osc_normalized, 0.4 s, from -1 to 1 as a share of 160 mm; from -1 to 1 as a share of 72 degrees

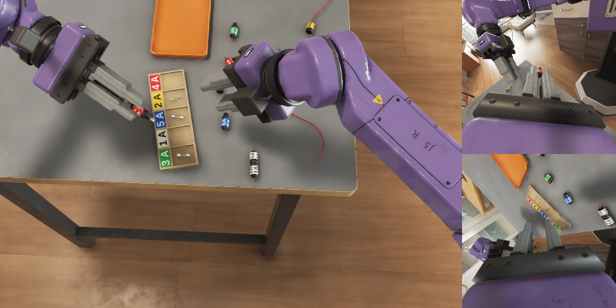R 548 -191 118, 32 59 -74, -56 -51 -66, 28. L 518 -72 164, -59 -75 -29, -57 65 -51, 11. Camera 200 -170 769, 36 -4 -93, -11 -99 0

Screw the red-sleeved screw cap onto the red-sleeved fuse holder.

[0.312, -0.075, -0.123, -0.060, 0.365, -0.547, 0.40, -0.001, 0.004, -0.001, 0.357, 0.455, 0.181, 1.00]
